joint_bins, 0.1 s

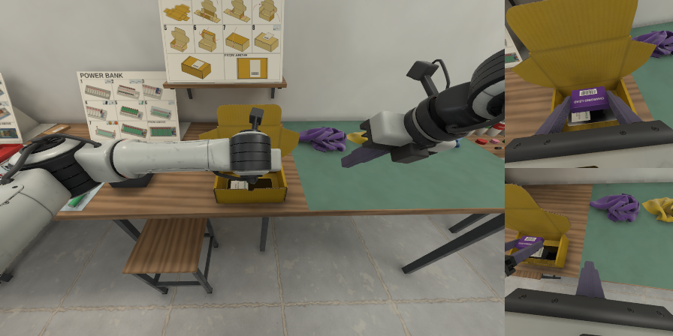R joints 113 68 -96 126 -95 74 62, 472 -240 180, 50 16 -85, 2 -99 -17, 0. L joints 83 15 -85 108 -140 96 89, 539 6 112, 71 2 -71, 2 -100 0, 83. Torso joints 302. Base. Head 0 43. Camera 153 0 456, 73 0 -68, 0 -100 0

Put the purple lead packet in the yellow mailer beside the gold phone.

128 128 128 128 128 128 128 0 124 129 124 127 123 124 130 157 128 128 128 128 128 128
